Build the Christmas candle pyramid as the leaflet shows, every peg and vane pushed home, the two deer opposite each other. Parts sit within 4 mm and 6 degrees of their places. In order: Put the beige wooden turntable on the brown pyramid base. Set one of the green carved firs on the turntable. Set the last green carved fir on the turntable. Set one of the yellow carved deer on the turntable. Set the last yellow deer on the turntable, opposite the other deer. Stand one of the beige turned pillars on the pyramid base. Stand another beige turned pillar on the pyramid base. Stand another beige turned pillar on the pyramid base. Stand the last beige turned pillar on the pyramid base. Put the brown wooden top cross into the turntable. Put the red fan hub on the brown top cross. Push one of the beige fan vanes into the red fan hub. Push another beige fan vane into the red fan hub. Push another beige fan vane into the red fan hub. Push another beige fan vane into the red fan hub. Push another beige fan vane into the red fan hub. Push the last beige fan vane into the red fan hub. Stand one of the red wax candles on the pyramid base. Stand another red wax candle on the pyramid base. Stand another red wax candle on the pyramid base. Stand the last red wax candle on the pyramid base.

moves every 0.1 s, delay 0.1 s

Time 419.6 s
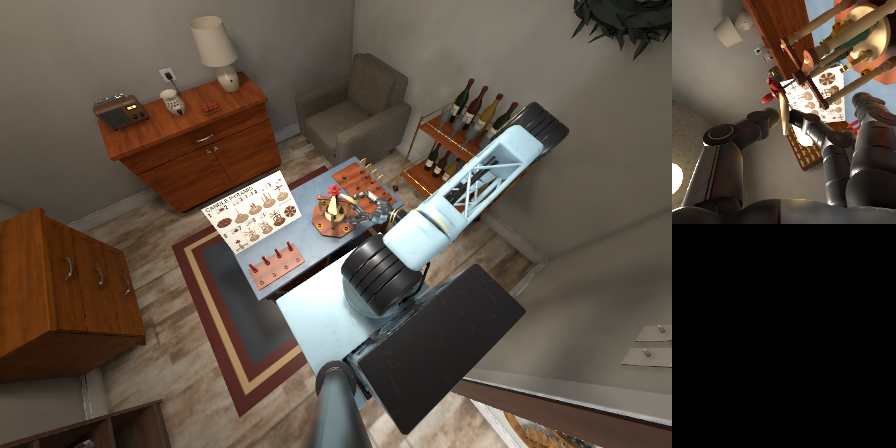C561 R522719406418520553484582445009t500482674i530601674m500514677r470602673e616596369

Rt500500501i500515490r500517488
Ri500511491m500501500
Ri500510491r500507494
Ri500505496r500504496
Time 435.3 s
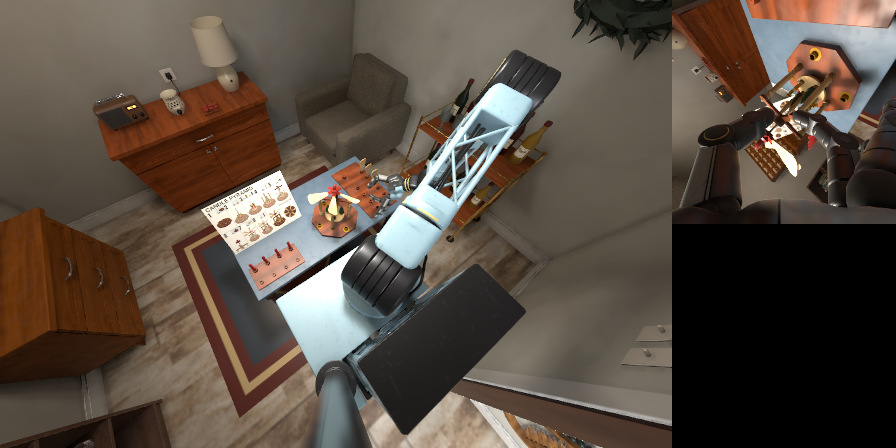C561 R544727431427563526527562426023t500476675i530625657m500522678r470624657e594573380

R510516556489496479500e459503529
R510517556490497477500e451506532
R510517556490497476500e445512535
R510517556491497474500e439517536
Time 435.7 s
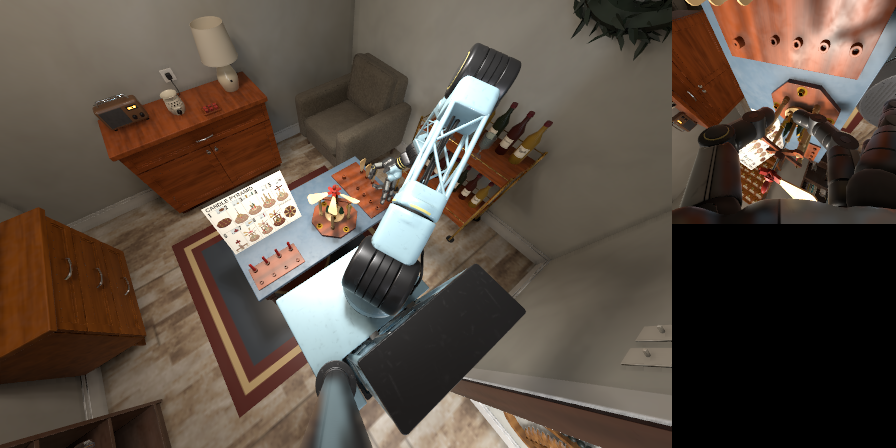C561 R549735453447584510546539420023t500476675i530625657m500522678r470624657e579575391

R510517557492497473500e437524535
R509516557494498472500e437530532
R508515554495499472500e438536529
R506515543497499476500e446535523
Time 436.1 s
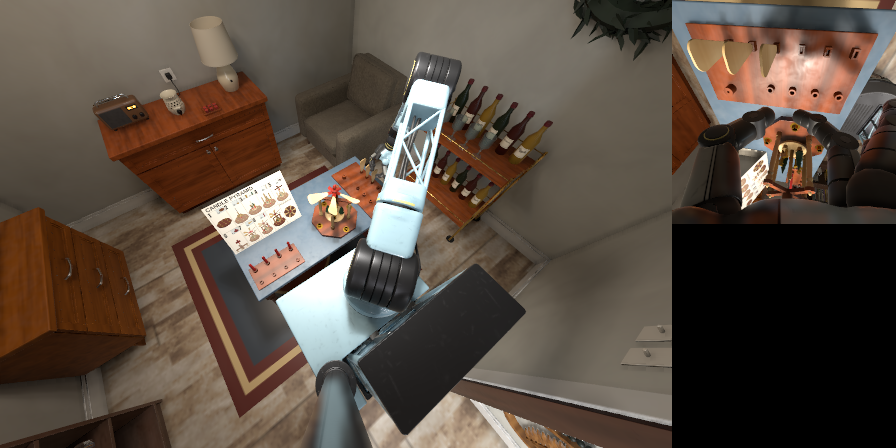C561 R554741476479598498558511419023t500475675i530625657m500522678r470624657e556585405

R503516529498499483500
R502512514500500490500
hold
hold
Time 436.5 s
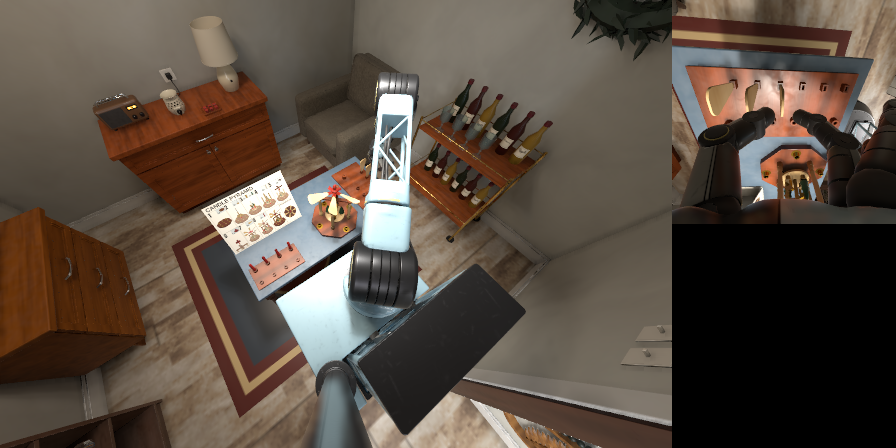C561 R556747489502600494560494420023t500475675i530625657m500522678r470624657e540598411

hold
R499501499
hold
hold
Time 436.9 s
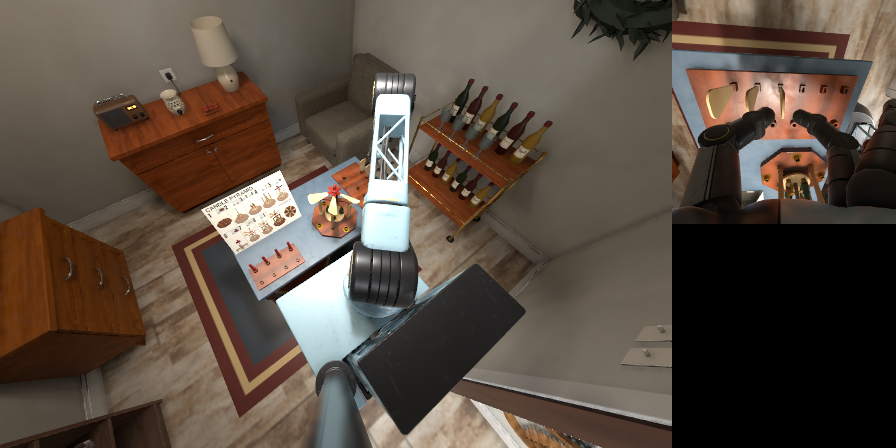C561 R557748489504600495559494420023t500475675i530625657m500522678r470624657e539598412

hold
R500510500t500502500m500498500
R499520499t500504500m500496500
R499526498m500496500
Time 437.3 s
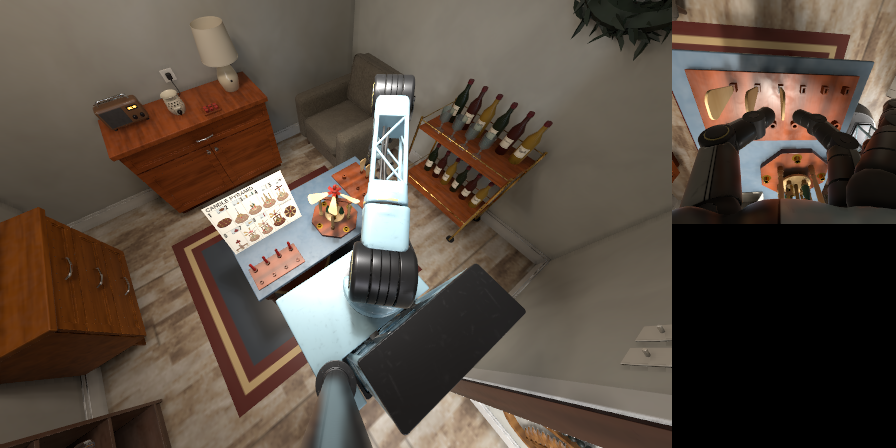C561 R557750490504600495559494420022t500476675i530625657m500521678r470624657e538599412

R499522499500500500500t500504500m500495500
R500513500t500504500m500495500
hold
Rt500504500m500495500
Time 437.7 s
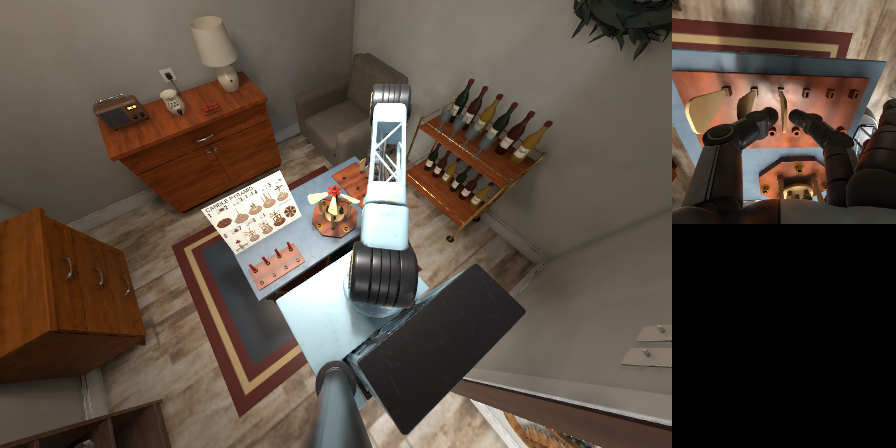C561 R556758489504600494559493420012t500481675i530625657m500516678r470624657e538606413

Rm500495500
Rt500504500m500495500
Rt500504501m500495500
Rm500495500
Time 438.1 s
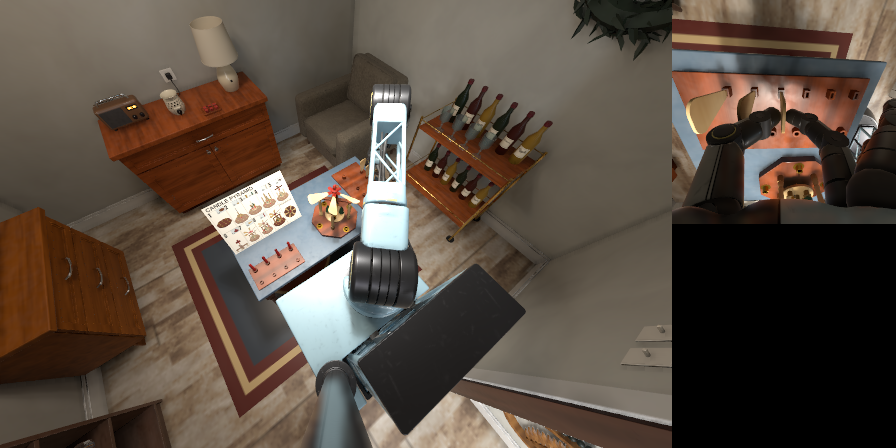C561 R556757489504600495559493420003t500484675i530625657m500511678r470624657e538606413

Rt500499500m500499499
Rt500508496i500497503m500485493r500497503
Rt500518490i500493506m500471483r500493506
Rt500526486m500463476
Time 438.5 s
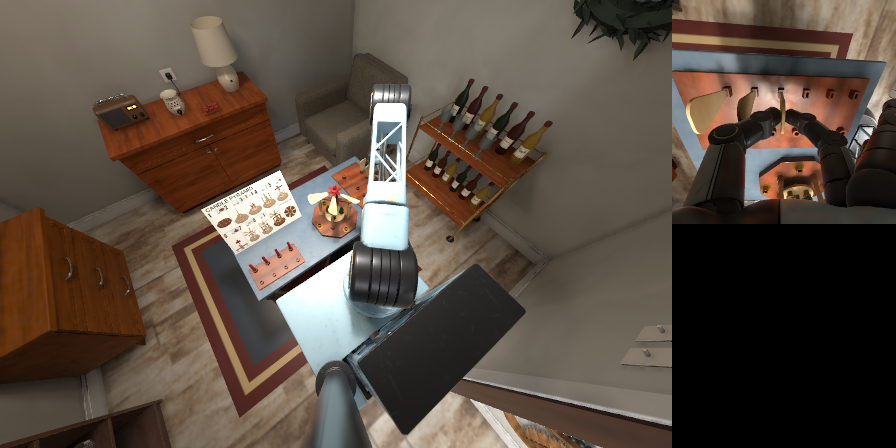C561 R556757489504600495559493420000t500486675i530624658m500508677r470624658e538606413

Ri500492506r500492506
R500498500i500492506m500464477r500492506
R500490500i500492506r500492506
R500481499500500501500i500492505r500492505
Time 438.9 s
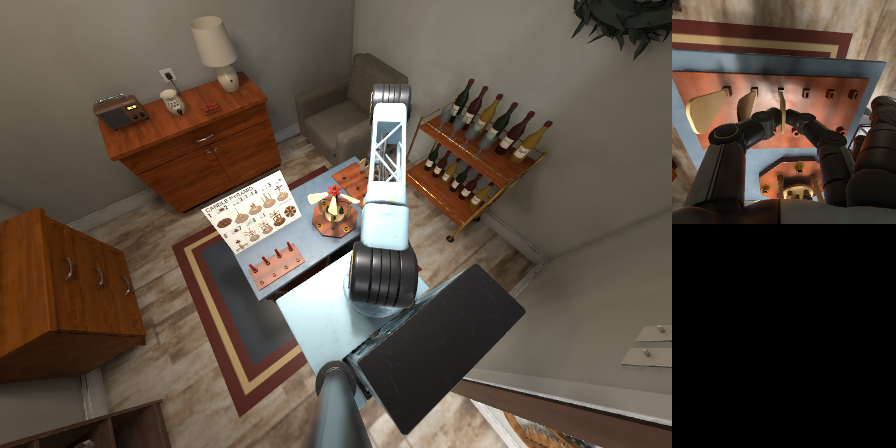C561 R556757489504600495559493420000t500487675i530614666m500507677r470614666e538606413

R498475494499497505500i500492505r500492505
R495475489497495511500i500492505r500492505
R493478482495492519500i500492505r500492505e549486487
R491480477495489524500e563494484
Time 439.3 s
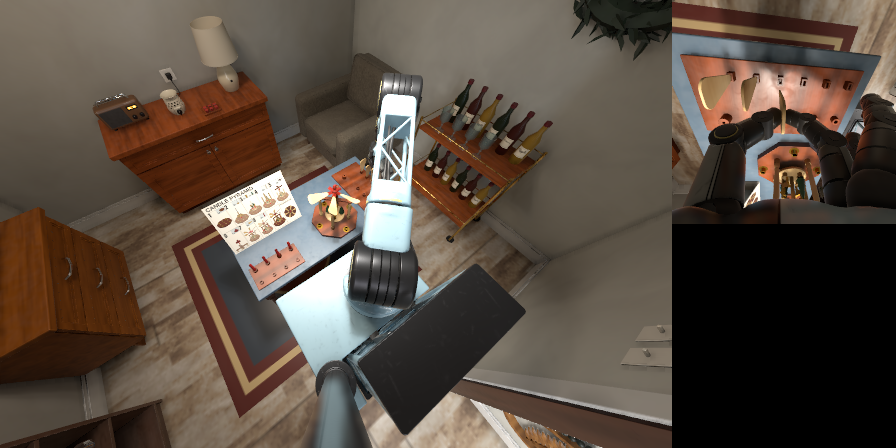C561 R555748486495600492564497423000t500487675i530605672m500507677r470604672e543598411

R490479473496487527500e565498481
R488477471497487528500
R487476470497487529500
R486476469498487529500
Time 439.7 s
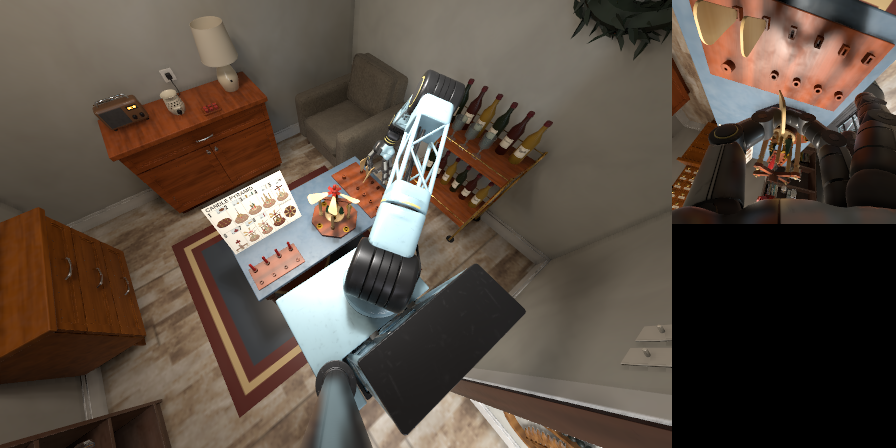C561 R549739475463591483574518435000t500487675i530600675m500507677r470600675e566595404

R485476467499488529500
R484476466499488529500
R484477466499488529500
R484479466499487529500e535530484
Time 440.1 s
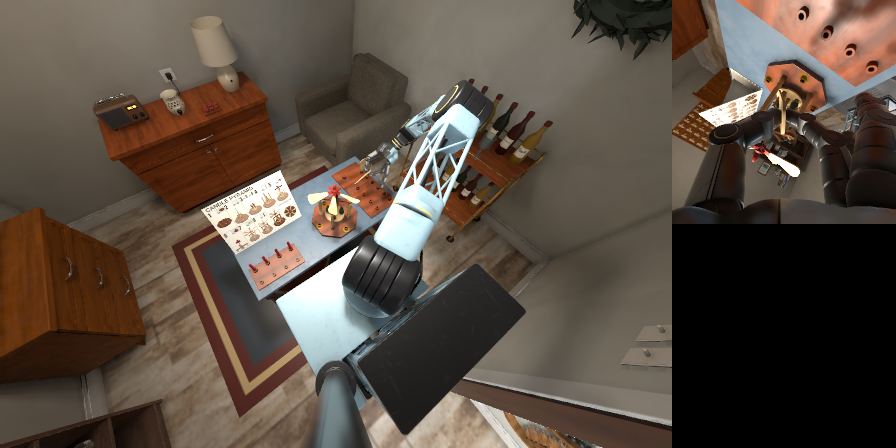C561 R543728461435571473572546448000t500487675i530600675m500507677r470600675e585599397

R485479467500488529500
R486479468500488529500
R488481472500490527500
R489485476499491522500
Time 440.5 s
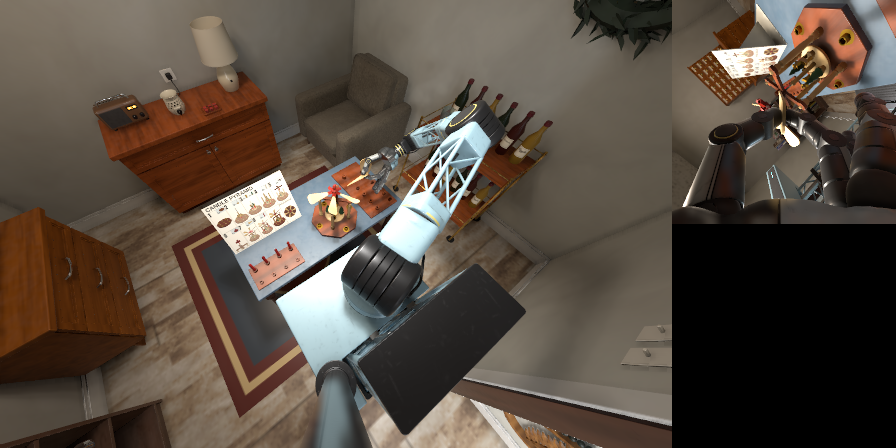C561 R536719448419543461557572460000t500487675i530600675m500507677r470600675e597609391

R489491482499494516500
R489496488499497510500
R493498494
R497499497
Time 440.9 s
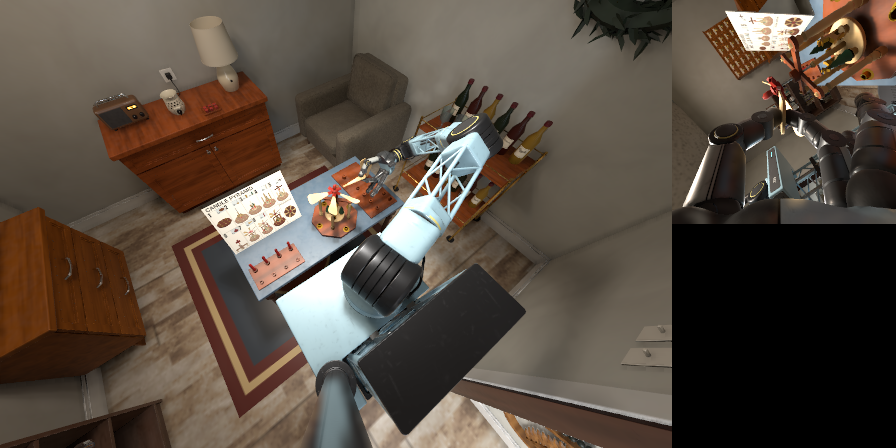C561 R532715441415527455545581463000t500487675i530600675m500507677r470600675e600617389

hold
R500501500500499500500
hold
hold
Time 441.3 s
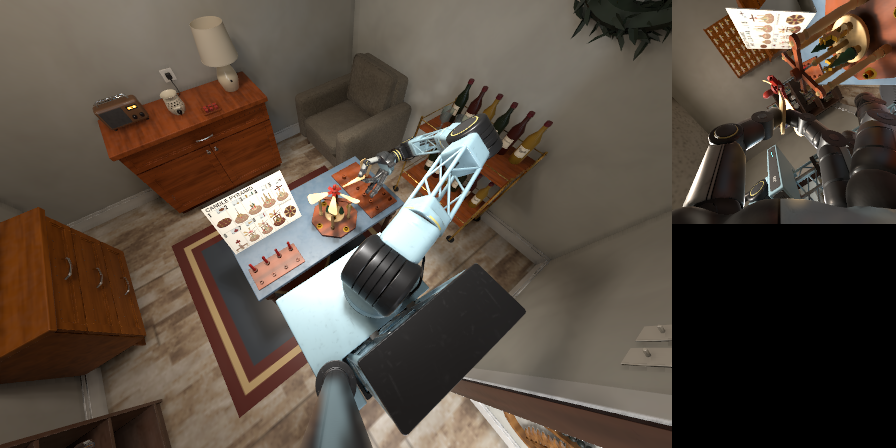C561 R532715441415526454545581463000t500487675i530600675m500507677r470600675e600617389

hold
R499499499
R497500498
R496501498500499500500
R495501497
